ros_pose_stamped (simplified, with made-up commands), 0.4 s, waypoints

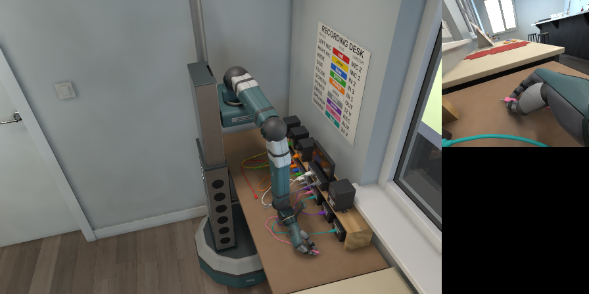R 209 -581 13, 64 -46 -62, -58 -81 0, 0, tips 16 37 124, 17 59 125, 7 44 64. Base. Camera -239 -1339 1219, 11 79 -60, 97 -21 -9
pose: {position: {x: 0.2090, y: -0.5810, z: 0.0128}, orientation: {x: 0.856, y: -0.275, z: 0.418, w: 0.132}}
gripper: {position: 0.0000}
thumb: {thumb_x: 0.0164, thumb_y: 0.0375, thumb_z: 0.1240}
index: {index_x: 0.0170, index_y: 0.0586, index_z: 0.1254}
middle: {middle_x: 0.0067, middle_y: 0.0442, middle_z: 0.0641}
base: {forward: 0.0000, left: 0.0000, turn_left: 0.000}

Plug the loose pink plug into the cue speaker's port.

pose: {position: {x: 0.2231, y: -0.5543, z: 0.0764}, orientation: {x: 0.867, y: -0.237, z: 0.414, w: 0.148}}
thumb: {thumb_x: 0.0168, thumb_y: 0.0450, thumb_z: 0.1215}
index: {index_x: 0.0177, index_y: 0.0487, index_z: 0.1219}
middle: {middle_x: 0.0067, middle_y: 0.0452, middle_z: 0.0626}
